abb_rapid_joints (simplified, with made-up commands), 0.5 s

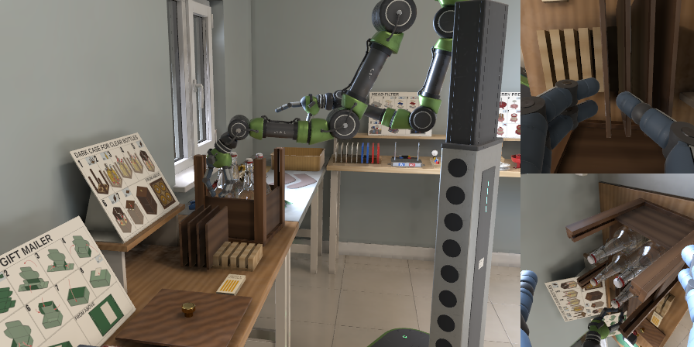R joints -22 6 101 54 -28 138, 616 92 1179, 49 59 -64, -54 -36 -76, 126, tips 0 -75 145, 12 74 146, -12 74 146. L joints 43 18 76 7 -55 153, 496 621 997, -8 15 -98, 93 37 -2, 16, tips 0 17 145, 12 -16 146, -12 -16 147. Torso joints 829. Base. Camera -715 1707 1414, 67 -71 -21, -73 -68 -1
T_ROB_R: MoveAbsJ [-21.6,6.0,101.4,53.9,-27.6,137.6], v10, fine, tool0;
T_ROB_R: g_MoveTo 126.1;
T_ROB_R: Set_thumb [0.0,-74.9,145.2];
T_ROB_R: Set_index [11.5,73.9,146.5];
T_ROB_R: Set_middle [-11.5,73.9,146.5];
T_ROB_L: MoveAbsJ [42.7,18.4,76.5,7.1,-55.4,153.2], v10, fine, tool0;
T_ROB_L: g_MoveTo 15.6;
T_ROB_L: Set_thumb [0.0,17.1,145.3];
T_ROB_L: Set_index [11.5,-15.6,146.3];
T_ROB_L: Set_middle [-11.5,-15.6,146.7];
Set_torso [829.5];
Set_base [0.0,0.0,0.0];

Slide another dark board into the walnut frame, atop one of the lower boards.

T_ROB_R: MoveAbsJ [-21.6,5.9,101.4,53.9,-27.6,137.6], v10, fine, tool0;
T_ROB_R: Set_thumb [0.0,-74.9,145.0];
T_ROB_R: Set_index [11.5,74.1,146.2];
T_ROB_R: Set_middle [-11.5,74.1,146.2];
T_ROB_L: MoveAbsJ [44.6,19.5,68.2,3.5,-46.5,159.7], v100, fine, tool0;
T_ROB_L: Set_thumb [0.0,17.2,145.2];
T_ROB_L: Set_index [11.5,-15.7,146.2];
T_ROB_L: Set_middle [-11.5,-15.4,146.7];
